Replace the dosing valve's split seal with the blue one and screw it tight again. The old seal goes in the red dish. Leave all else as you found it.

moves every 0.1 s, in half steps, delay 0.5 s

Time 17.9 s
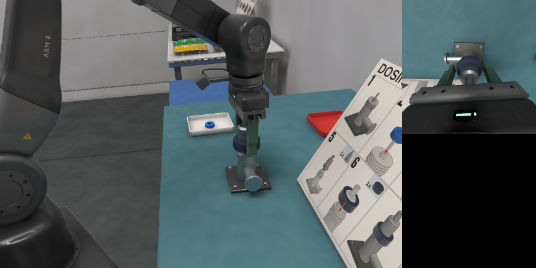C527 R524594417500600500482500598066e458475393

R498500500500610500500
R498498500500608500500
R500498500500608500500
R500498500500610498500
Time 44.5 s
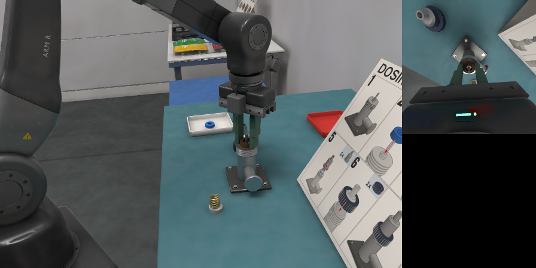C527 R524593417499600500574501433028e458475393

R528460524500504498500
R549486544502506496500
R566510561504508496500
R579524572506508494500
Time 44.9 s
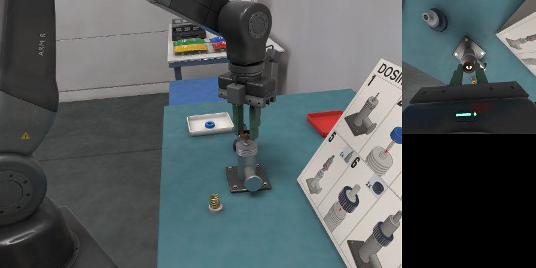C527 R524585418499600500574501433028e454473390

R585526576506510494500
R586526579507510492500
R588526581507510492500
R588526581507510492500
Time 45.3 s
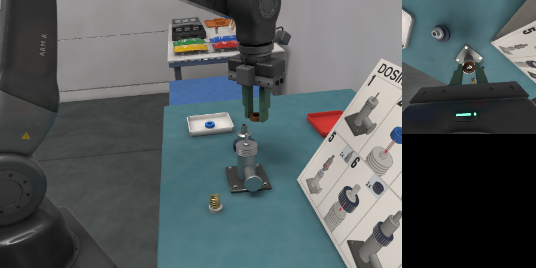C527 R534581426502600501571500430028e460476395

R588526579507510492500
R588524579507510490500
R588524579507510490500
R586524581507510492500
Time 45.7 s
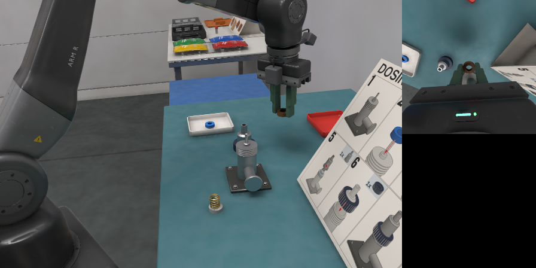C527 R553587443506600505566500425028e474487406

R583528576505510492500
R570534563505508492500
R551538546504506494500
R528534524
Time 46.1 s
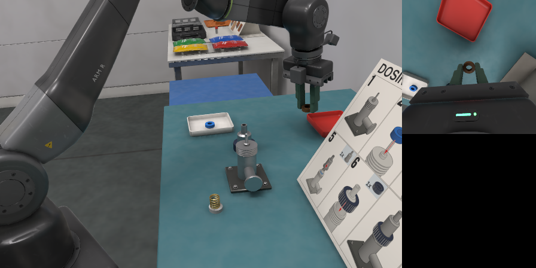C527 R570592458510599508561500421028e484499414

R509528509
R502514500
hold
hold
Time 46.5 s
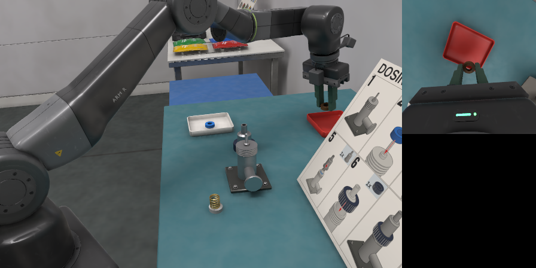C527 R588600473516598510555500416028e497524426

hold
hold
hold
hold
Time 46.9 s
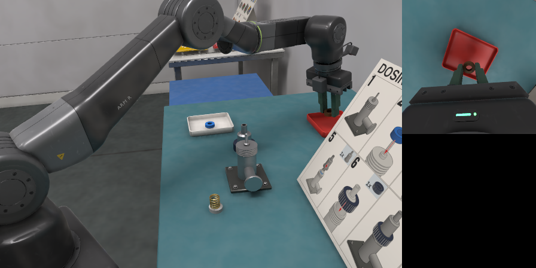C527 R589604475516598511555500416028e498528427

R498512500
R498528500
R498540500
R496538498500502500510
R496528498500502500508
R498514498500500500512
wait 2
